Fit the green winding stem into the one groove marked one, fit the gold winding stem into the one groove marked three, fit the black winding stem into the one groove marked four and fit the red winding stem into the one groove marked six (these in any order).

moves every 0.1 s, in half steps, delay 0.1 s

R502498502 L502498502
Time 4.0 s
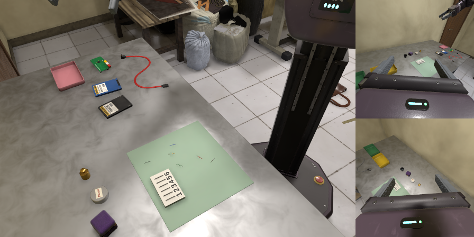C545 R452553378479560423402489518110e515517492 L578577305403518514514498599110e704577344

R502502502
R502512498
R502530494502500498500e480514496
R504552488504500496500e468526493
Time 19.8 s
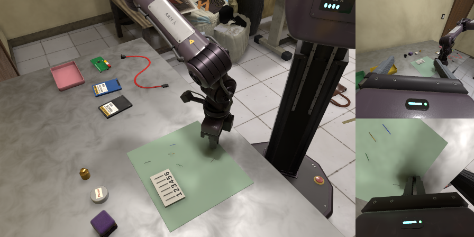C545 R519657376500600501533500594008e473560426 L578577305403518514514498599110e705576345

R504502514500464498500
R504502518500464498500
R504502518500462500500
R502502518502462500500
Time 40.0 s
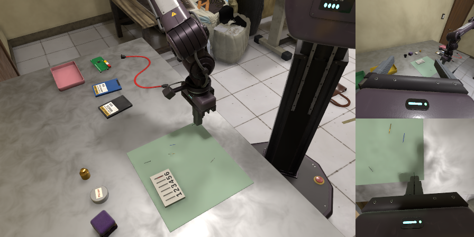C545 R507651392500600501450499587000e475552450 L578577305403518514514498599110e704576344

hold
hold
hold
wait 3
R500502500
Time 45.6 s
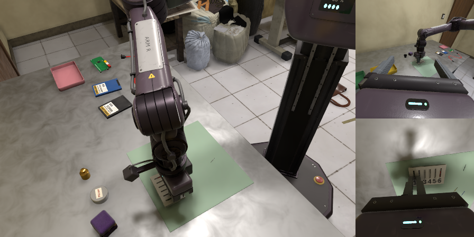C545 R490654333500600500454500589009e479561402 L578577305403518514514498599110e705576345

R500486504498500500500
R502480510492504504500
R502476520486508510500
R499480532480510514500
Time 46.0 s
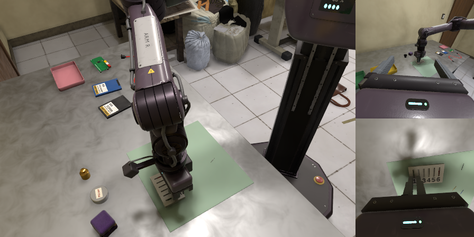C545 R490651334497600496456502590009e477559407 L578577305403518514514498599110e705576345

R501486540474514513500
R503488552474518513500
R503490560476522509500
R502496572484526502500
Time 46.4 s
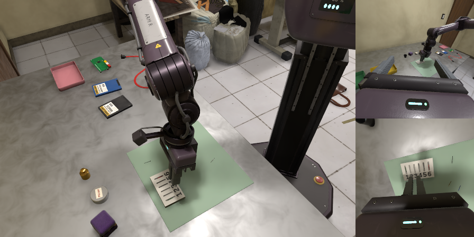C545 R491648344485597479466515593009e473558426 L578577305403518514514498599110e705576345

R502502580496528494500
R504504574508526486500
R503508560516522480500e500486514
R501512548522518481500e498492494
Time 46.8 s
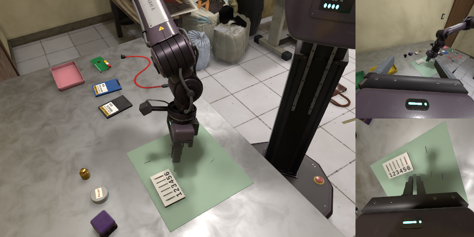C545 R492649362489598484489515598009e473555437 L578577305403518514514498599110e705577344

R501514540524514481500
R503516530520510484500
R502514518514506490500
R502508510
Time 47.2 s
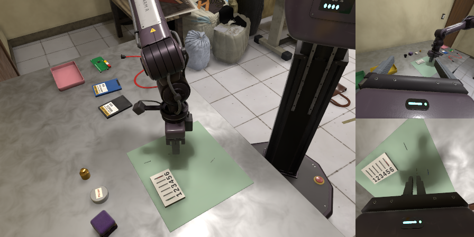C545 R492652368500600499498501600009e472556434 L578577305403518514514498599110e705577344

hold
hold
hold
hold
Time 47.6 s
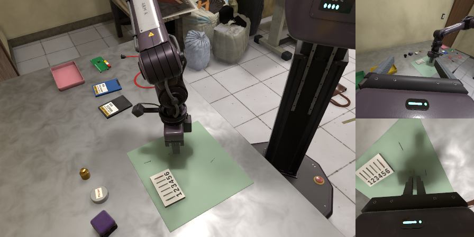C545 R492653368500600499498501600009e472556434 L578577305403518514514498599110e705577344

hold
R502500500
hold
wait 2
R488504502502502500500
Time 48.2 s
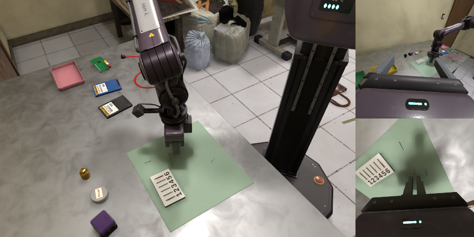C545 R492653368500600499498501600009e472556434 L578577305403518514514498599110e705577344

R478510501
R482512500500502500500
R490512500
R496510502
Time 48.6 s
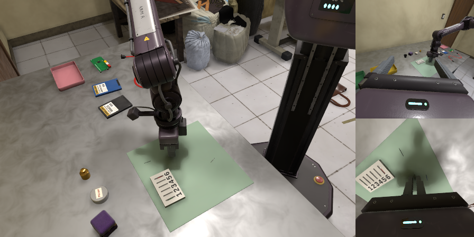C545 R488656368500600500500500600009e473556433 L578577305403518514514498599110e705577344

R500506502
R500502498
R500502494
R500500494498494500500
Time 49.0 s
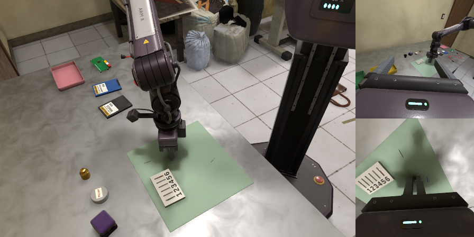C545 R488657367500600500499500600009e473557433 L578577306403518514514498599110e705577344

R502500492498486500500
R502500494500480500500
R502500494500478500500
R502500496500478500500
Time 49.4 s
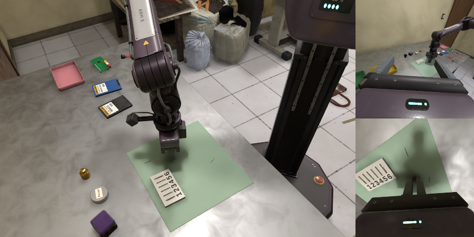C545 R488657366500600500486500599009e473557432 L578577305403518514514498599110e705577344

R504500496498480500500
R504500496498486500500
R504500498500490500500
R502500502
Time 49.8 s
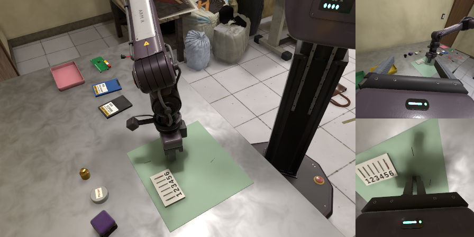C545 R488657365500600500475500597009e473557431 L578577305403518514514498599110e705577344

R500500506500498500500
R498500512
R498500514502498500500
R498500512502490500500
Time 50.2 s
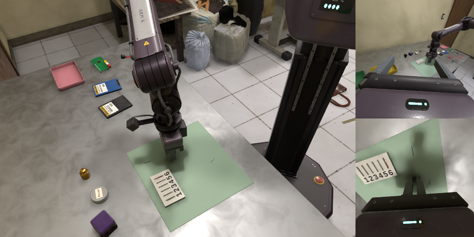C545 R488657366500600500473500596009e473557432 L578577305403518514514498599110e705577344

R498500510500482500500
R496500512500472500497
R496500512500466500500
R494500514500464500500
